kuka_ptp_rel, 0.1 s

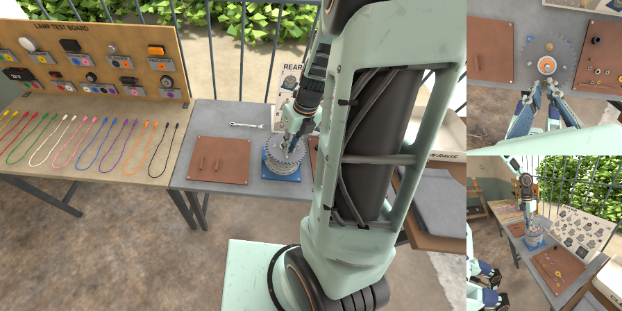R joints -25 22 -29 122 17 40 -38, 428 -3 157, 0 1 -100, 38 -92 -1, 15. Torso joints 414. Base. Camera -8 143 711, 57 6 -82, 11 -99 0

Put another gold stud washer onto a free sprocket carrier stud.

PTP_REL {A1 0.18, A2 0.10, A3 0.11, A4 0.28, A5 0.16, A6 -0.38, A7 -0.25}
GRIP(12.0)
